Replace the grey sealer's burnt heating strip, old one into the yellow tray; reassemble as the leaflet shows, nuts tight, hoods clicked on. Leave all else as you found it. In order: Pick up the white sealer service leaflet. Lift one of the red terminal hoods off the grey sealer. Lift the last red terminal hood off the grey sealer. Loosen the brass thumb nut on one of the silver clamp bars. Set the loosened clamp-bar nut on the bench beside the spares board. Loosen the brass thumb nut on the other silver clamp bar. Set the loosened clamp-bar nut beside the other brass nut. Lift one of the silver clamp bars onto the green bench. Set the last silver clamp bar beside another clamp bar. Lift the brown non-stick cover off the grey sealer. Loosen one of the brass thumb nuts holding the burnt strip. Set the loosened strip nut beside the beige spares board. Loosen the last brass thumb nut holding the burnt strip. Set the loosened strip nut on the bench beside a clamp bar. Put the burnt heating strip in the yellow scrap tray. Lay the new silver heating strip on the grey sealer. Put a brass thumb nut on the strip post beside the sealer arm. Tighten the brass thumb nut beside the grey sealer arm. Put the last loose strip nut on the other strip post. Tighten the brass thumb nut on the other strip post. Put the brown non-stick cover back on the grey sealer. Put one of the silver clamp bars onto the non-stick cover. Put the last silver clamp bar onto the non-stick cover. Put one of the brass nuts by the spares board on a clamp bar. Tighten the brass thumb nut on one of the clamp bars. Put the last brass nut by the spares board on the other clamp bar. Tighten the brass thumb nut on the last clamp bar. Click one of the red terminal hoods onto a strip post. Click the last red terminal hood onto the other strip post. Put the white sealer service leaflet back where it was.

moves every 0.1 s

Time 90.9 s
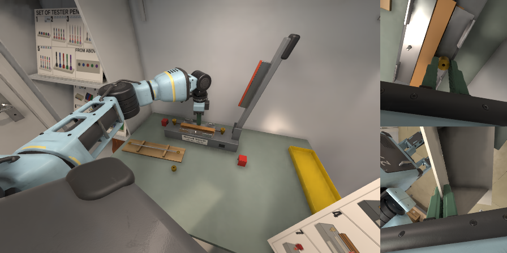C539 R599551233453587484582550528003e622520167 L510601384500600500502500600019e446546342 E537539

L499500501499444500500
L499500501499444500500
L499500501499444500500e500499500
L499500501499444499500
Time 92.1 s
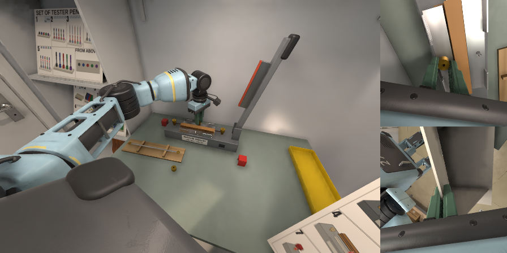C539 R599551233453587484582550528003e622520167 L510601384500600500438500421019e446546342 E537539

L498500501499448500500
L498500501499455500500
L498500501500473501500
hold
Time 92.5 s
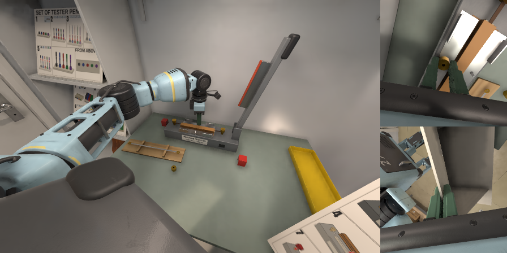C539 R599551233453587484582550528003e622520167 L510601384500600500495500400019e446546342 E537539

hold
L498500501500500500500
L498500501500500500510e499496500
hold
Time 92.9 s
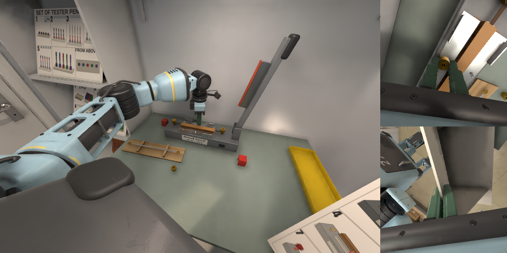C539 R599551233453587484582550528003e622520167 L510601384500600500496500400025e446546342 E537539

hold
hold
L500500500500503500500
L500500500500519500500
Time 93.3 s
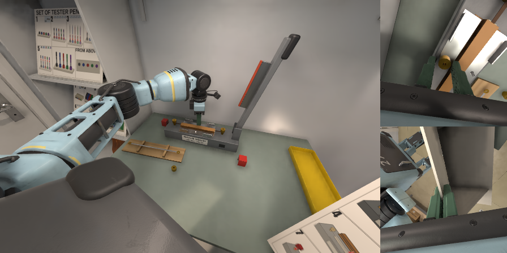C539 R599551233453587484582550528003e622520167 L510601384500600500494500400029e446545342 E537539

L500500500500536500500
L500500500501547500500
L500500500501553500500e500498500
L500500500501555500500
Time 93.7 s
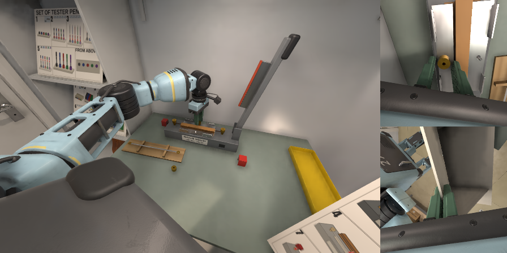C539 R599551233453587484582550528003e622520167 L510601384500600500435500424029e446546342 E537539

L500500500501555500500
L500500499501555500500
L500500500501556500500e500498500
L500500500501555500500
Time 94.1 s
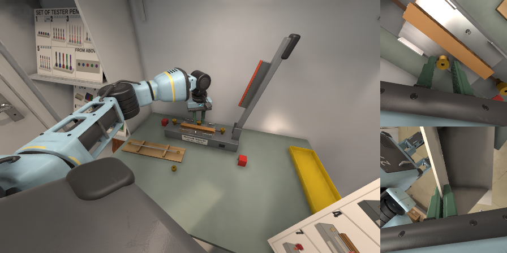C539 R599551233453587484582550528003e622520167 L510601384500600500400500497029e446545342 E537539

L500500500501554500500
L500500500501555500500e501499500
L500500500501555500500
L500500500501556500500
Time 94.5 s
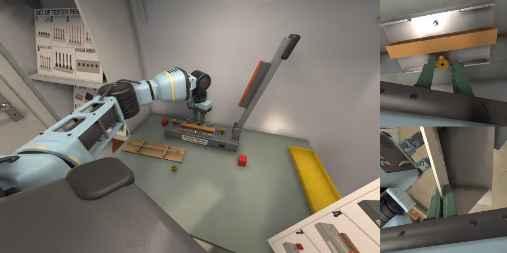C539 R599551233453587484582550528003e623520167 L510601384500600500430501572029e446545342 E537539

L500501500501555501500e500499499
L500500500502555500500
L500499500501555500500
L499500500501555500500
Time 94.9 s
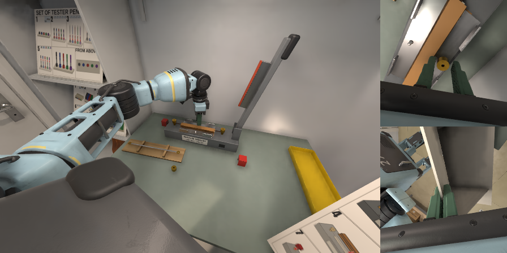C539 R599551233453587484582550528003e623520167 L510601384500600500506500600029e446546342 E537539

L500500500501555500500e500498500
L500500500501555500500
L500499500501555500500
L500501500501556500500e500499500
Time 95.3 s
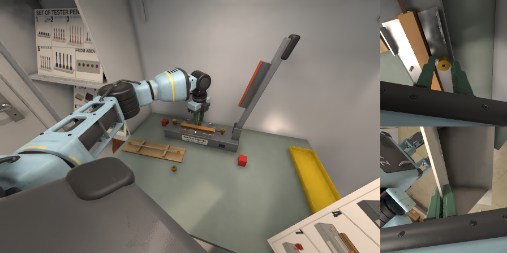C539 R599551233453587484582550528003e623520167 L510601384500600500577500564029e446546342 E537539

L500501501501555500500
L500500500501555500500
L500500500501554500500
L500500500501551500500e500498500
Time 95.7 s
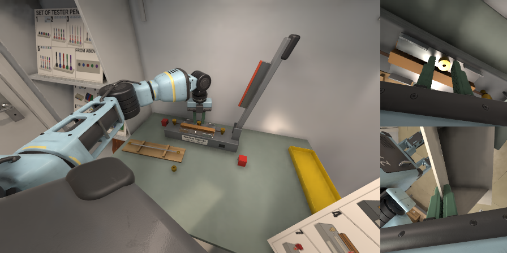C539 R599551233453587484582550528003e623520167 L510601384500600500599500486029e446546342 E537539

L500500500501544500500
L500499500501527500500
hold
hold
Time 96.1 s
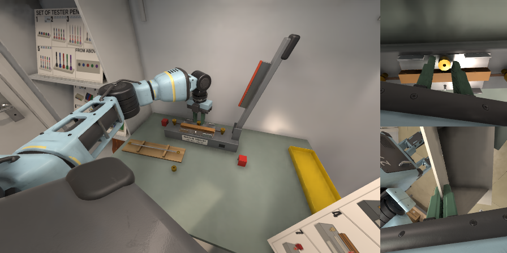C539 R599551233453587484582550528003e623520167 L510601384500600500585500447029e446545342 E537539

L500500500500500500471
hold
hold
L498500501500499500500
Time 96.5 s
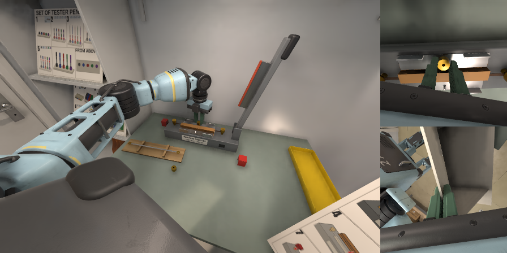C539 R599551233453587484582550528003e622520167 L510601384500600500584500446020e446545342 E537539

L498500501500496500500
L498500501500481500500
L498500501499463500500
L498500501499452500500e500498500
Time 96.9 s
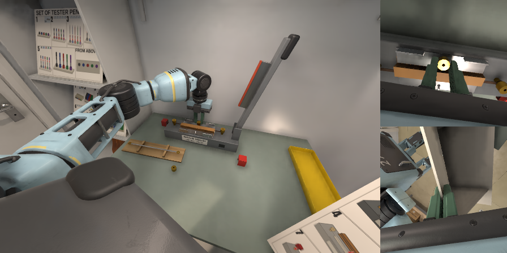C539 R599551233453587484582550528003e622520167 L510601384500600500596500472020e446546342 E537539

L499500501499447500500
L498500501499444500500
L498500501499444500500
L498500501499444500500e500498501
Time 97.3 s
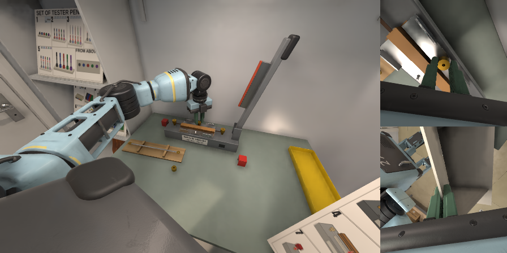C539 R599551233453587484582550528003e622520167 L510601384500600500587500550020e446546342 E537539

L498500501499444500500
L499500501499444501500
L499500501499444501500
L499500501499444500500e500498500
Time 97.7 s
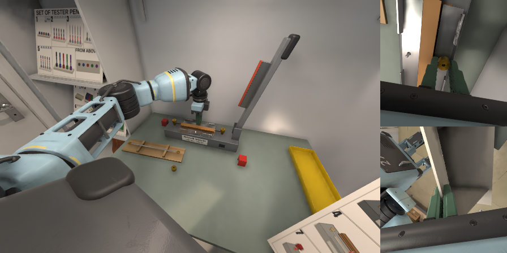C539 R599551233453587484582550528003e622520167 L510601384500600500522500597020e446546342 E537539

L499500501499444500500
L499500501499444500500
L499500501499443500500
L499500501498444500500e499498499
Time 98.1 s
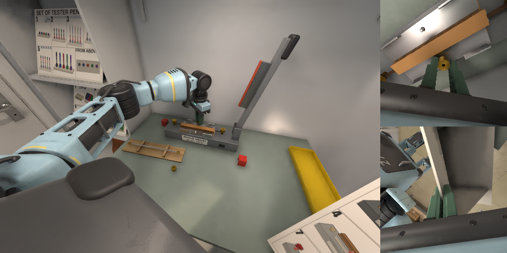C539 R599551233453587484582550528003e622520167 L510601384500600501443499582020e446546342 E537539

L499500501498444499500
L499500501499444499500
L499500501499444500500
L499500501499444500500e500498500
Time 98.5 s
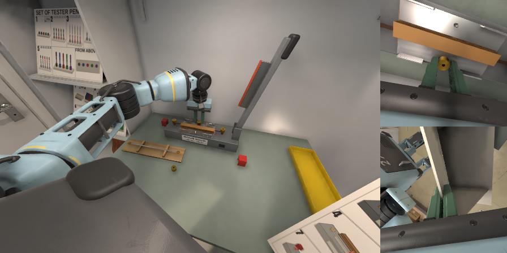C539 R599551233453587484582550528003e622520167 L510601384500600500401500513020e446546342 E537539

L499500501499445500500
L498500501500444500500
L498500501500443500500
L498500501499444500500e501498501
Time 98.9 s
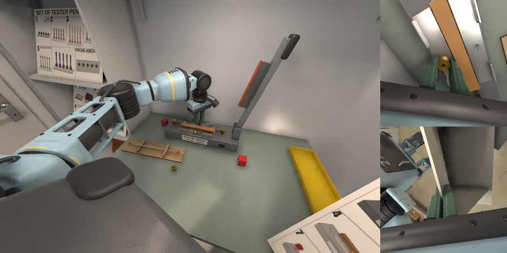C539 R599551233453587484582550528003e622520167 L510601384500600500423500436020e446546342 E537539

L498500501499445500500
L498500501499449500500
L498500501499455500500
L498500501499472501500
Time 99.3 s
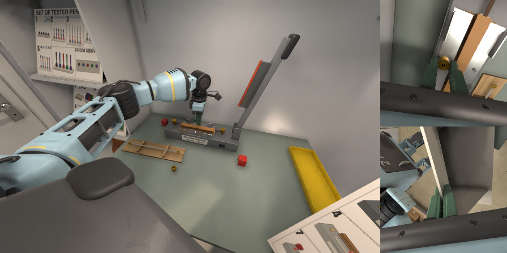C539 R599551233453587484582550528003e622520167 L510601384501600500487500401020e445546342 E537539

L498500501500489501500
hold
hold
L498500501500500500510
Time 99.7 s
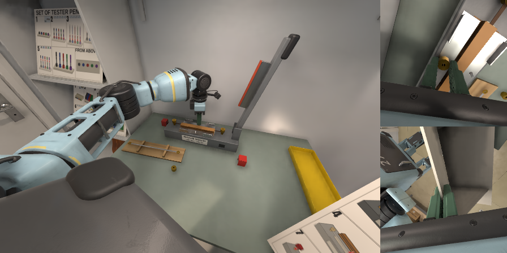C539 R599551233453587484582550528003e622520167 L510601384500600500496500400020e446546342 E537539

L498500501500500500509
hold
hold
L501500500500503500500
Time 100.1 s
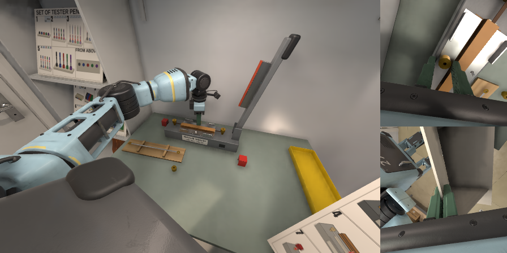C539 R599551233453587484582550528003e623520167 L510601384500600500496500400029e446546342 E537539

L501500500501519500500e500496500
L500500500501536500500
L500500500501548500500
L500501500501553501500
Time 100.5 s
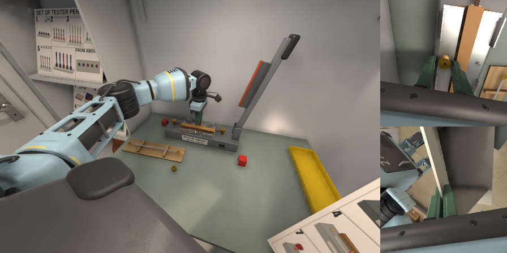C539 R599551233453587484582550528003e623520167 L510601384500600500451500413029e446546342 E537539

L500500500501554500500e502498501
L500500500501555500500
L499500500501555500500
L499500499501556501500
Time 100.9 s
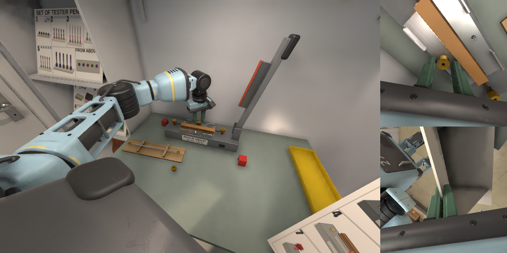C539 R599551233453587484582550528003e623520167 L510601384500600500403500476029e446546342 E537539

L500500500501555500500e502498501
L501500500500555500500
L500500500501555500500
L500500500501555500500
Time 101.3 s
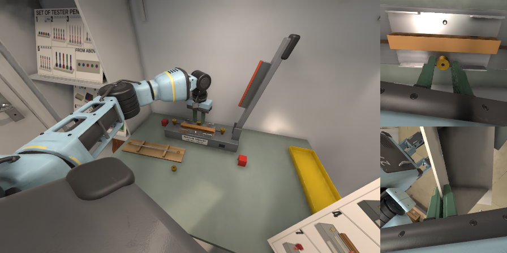C539 R599551233453587484582550528003e622520167 L510601384500600500417500556029e446546342 E537539

L499500500501555500500e499498500
L500500500501555500500
L500500500501555500500
L500500500501555500500e501499500
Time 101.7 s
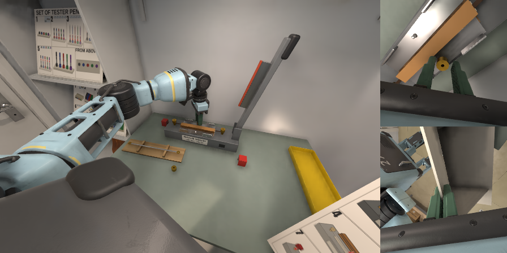C539 R599551233453587484582550528003e623520167 L510601384500600500485500599029e446546342 E537539

L500500500501555500500
L500499500502556500500
L500501500501555501500
L500500501501555500500e500497500
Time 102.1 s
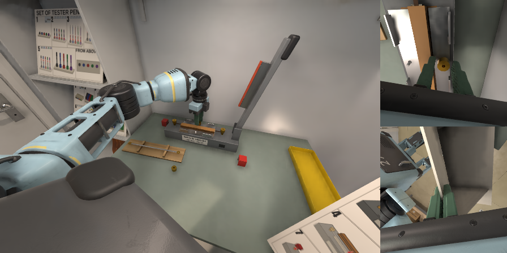C539 R599551233453587484582550528003e623520167 L510601384500600500562500578029e446546342 E537539

L500500500501555500500
L499499500501555500500
L500500500501555500500
L500501500501554500500e500499500
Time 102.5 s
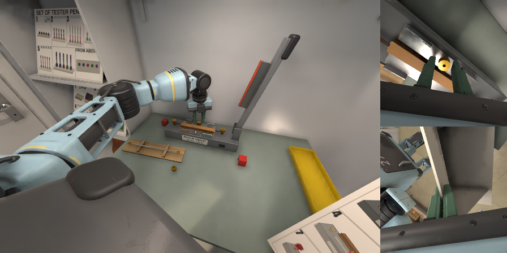C539 R599551233453587484582550528003e623520167 L510601384500600500600500507029e446546342 E537539

L500500500501551500500
L500499500501544500500
L500500500500527500500
hold
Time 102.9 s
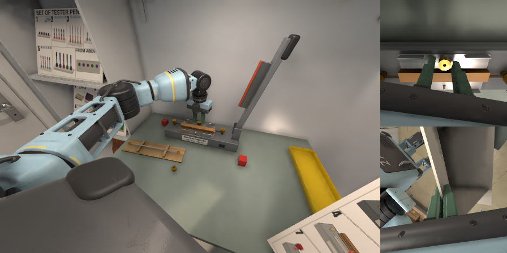C539 R599551233453587484582550528003e623520167 L510601384500600500585500448029e446546342 E537539

L500500500
L499500500501500500471
hold
L498500501500499500500
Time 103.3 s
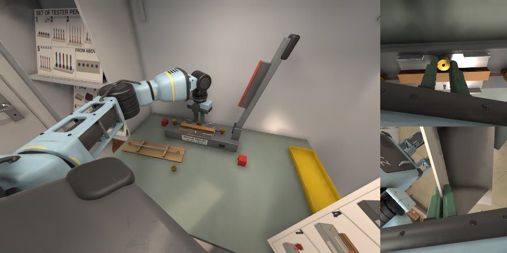C539 R599551233453587484582550528003e622520167 L510601384500600500584500446021e446546342 E537539

hold
L499500501500496500500
L498500501500481500500
L498500501499464500500e499497500
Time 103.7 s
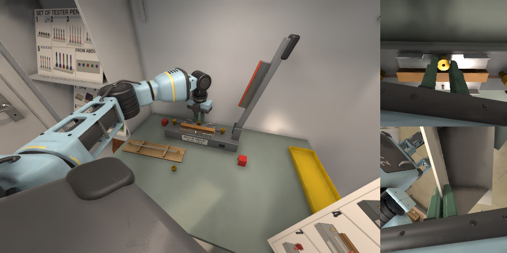C539 R599551233453587484582550528003e622520167 L510601384500600500590500457020e446546342 E537539

L498500501499451500500
L498500501499446500500
L498500501499444500500
L498500501499444500500e500498500
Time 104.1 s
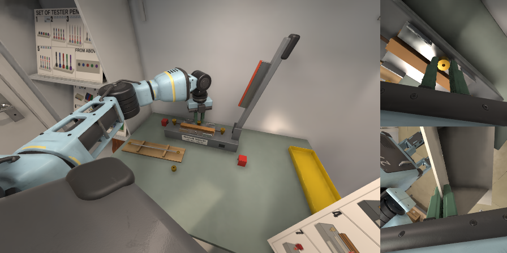C539 R599551233453587484582550528003e622520167 L510601384500600500595500531020e446546342 E537539

L499500501499444500500
L499500501499443500500
L498499501499443500500
L498499501499444500500e501498501
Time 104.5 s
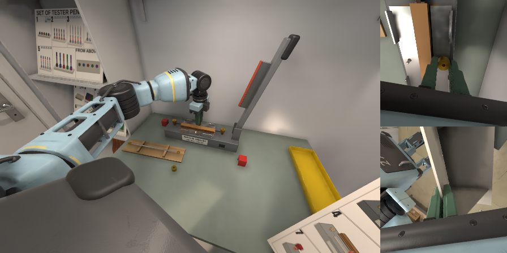C539 R599551233453587484582550528003e622520167 L510601384500600500542500591020e446546342 E537539

L499499501499444500500
L499499501499444500500
L499499501498444500500e501498500
L499499501498443500500
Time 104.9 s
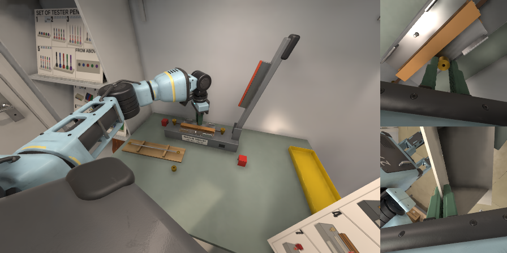C539 R599551233453587484582550528003e622520167 L510601384500600500461500592020e446545342 E537539

L499499501499444500500
L499499501499444500500
L499499501499444500500e501498500
L499499501499443499500
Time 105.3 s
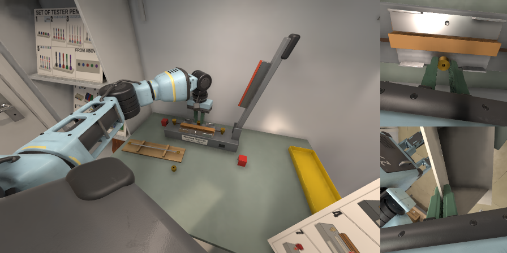C539 R599551233453587484582550528003e622520167 L510601384499600500406499534020e446545342 E537539

L499498501499444499500
L498498501499443499500
L498498501499444500500e499497500
L498498501499444500500
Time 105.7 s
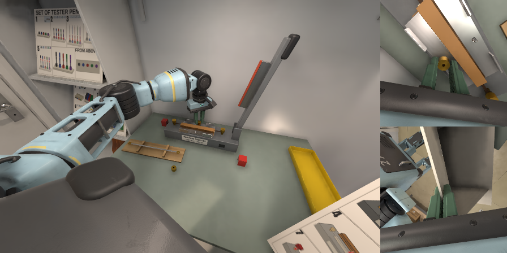C539 R599551233453587484582550528003e622520167 L510601384500600500411500453020e446545342 E537539

L498498501500444500500
L498498501500444500500
L498498501499448500500e500497500
L498498501499455500500
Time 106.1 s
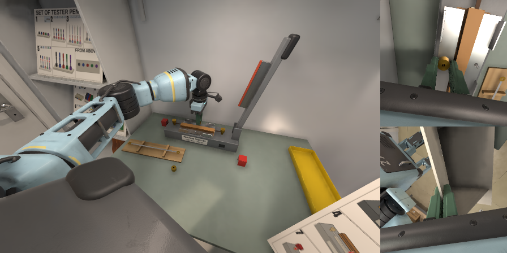C539 R599551233453587484582550528003e622520167 L510601384501600500471500404020e446546342 E537539

L498498501499472501500
L498498501500489501500
hold
hold
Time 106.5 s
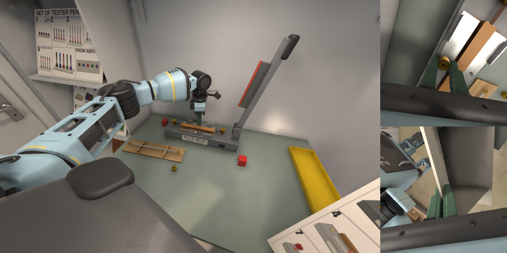C539 R599551233453587484582550528003e622520167 L510601384500600500496500400020e446546342 E537539

L498498501500499500510
L498498501500499500508
hold
hold
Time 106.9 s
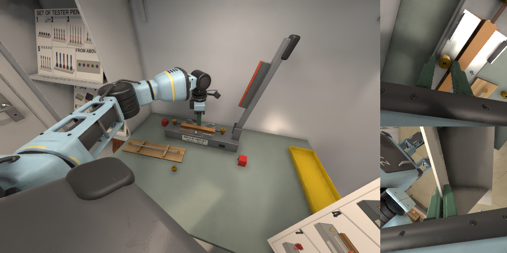C539 R599551233453587484582550528003e623520167 L510600384500600500497500400028e446545342 E537539

L500500500500503500500
L500500500501519500500
L500500500501537500500
L500500500501548500500
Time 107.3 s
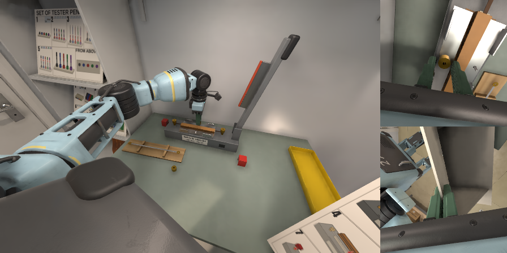C539 R599551233453587484582550528003e623520167 L510600384500600500469500405028e446546342 E537539

L500500500501553500500e501497501
L500500500501554501500
L500500500501555500500
L500500500501555500500
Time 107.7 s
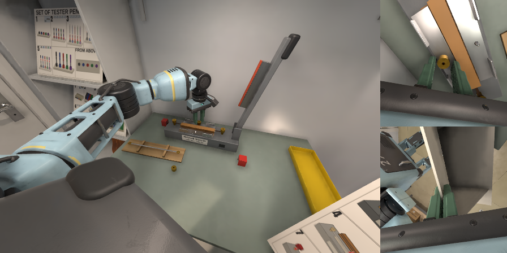C539 R599551233453587484582550528003e622520167 L510600384500600500410500457028e446545342 E537539

L500501500501555500500e501498500
L500500500501555500500
L500499500501555500500
L499501499501555501500
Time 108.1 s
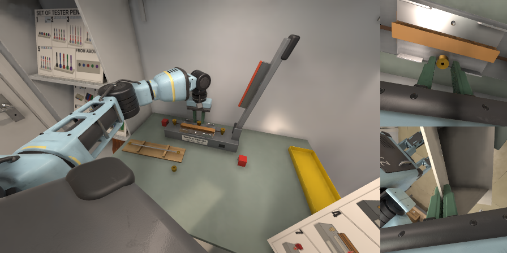C539 R599551233453587484582550528003e623521167 L510601384501600500407500537028e446546342 E537539

L500501500501555501500e501498500
L501500500501555500500
L500499500501555500500
L500499500501555500500
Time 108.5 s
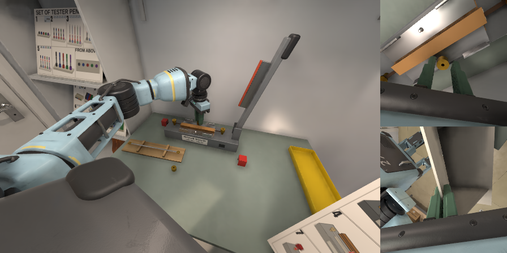C539 R599551233453587484582550528003e622520167 L510600384500600500464500593028e446545342 E537539

L500501500501556500500e501498500
L500501500501556500500
L500500500501555500500
L499501500501554501500
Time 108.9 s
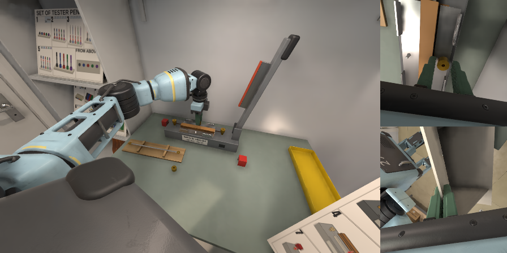C539 R599551233453587484582550528003e623520167 L510601384500600500545500589028e446546342 E537539

L500500500501556500500e500498500
L500500500501556500500
L500500501501554500500
L500500500501554500500
